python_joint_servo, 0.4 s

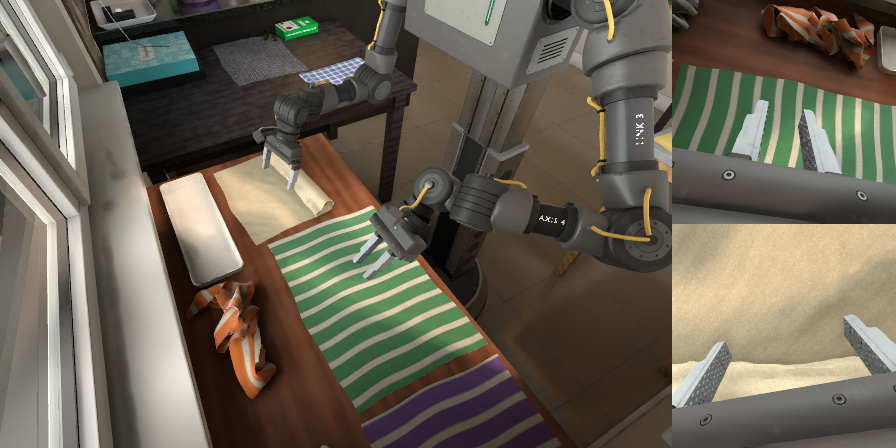R joints 6 3 -6 97 -19 -83 12, 514 -216 854, 33 2 -94, 22 -97 6, 110. L joints 23 46 -49 120 -26 -66 84, 521 259 977, 71 -4 -71, -6 -100 0, 31. Torso joints 901. Camera 783 602 1606, -32 -57 -76, -86 51 -1
right.servo_j([0.113, 0.049, -0.101, 1.688, -0.329, -1.448, 0.202])
right.gripper.move(0.110)
left.servo_j([0.400, 0.804, -0.847, 2.092, -0.456, -1.152, 1.474])
left.gripper.move(0.031)
torso.move(0.901)

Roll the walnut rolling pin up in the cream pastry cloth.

right.servo_j([0.089, 0.039, -0.093, 1.755, -0.287, -1.488, 0.251])
left.servo_j([0.388, 0.755, -0.910, 2.101, -0.374, -1.173, 1.370])
left.gripper.move(0.022)
